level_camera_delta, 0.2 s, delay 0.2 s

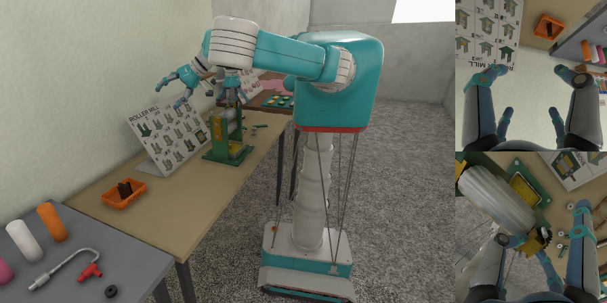R 2 374 1142, -1 100 -1, 46 2 89, 20, tips 0 -16 123, 86 0 117, 0 18 123, -86 0 117. L -212 237 845, -77 63 7, 37 54 -76, 96, tips 0 55 123, 55 0 123, 0 -55 123, -55 0 123. Base. Camera 619, -3 49 87, 100 6 0

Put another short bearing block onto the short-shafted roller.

R500506500500500500485t500509496i501500500m500487494r499500500 L500500500500500500501t500501500i500500500r499500500 B500500500
